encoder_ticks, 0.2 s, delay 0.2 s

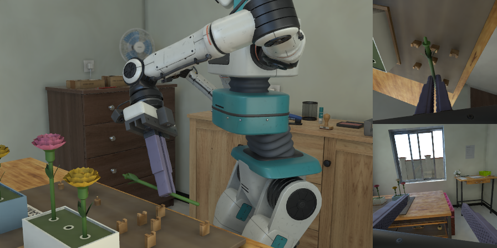R joints -28 22 65 133 -66 70 -33, 349 -361 1073, 84 53 -7, 51 -83 -23, 128. L joints 109 60 -125 109 -105 98 10, 397 454 889, -11 54 -83, -63 -68 -36, 5. Torso joints 340. Camera 529 1155 1139, -24 -96 -17, -97 24 0
1725,2296,2789,3563,1296,2842,1677,128,3290,2731,622,3290,859,3164,2160,5,340

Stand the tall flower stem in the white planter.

1725,2297,2790,3563,1296,2842,1678,128,3308,2752,664,3278,792,3123,2436,0,340
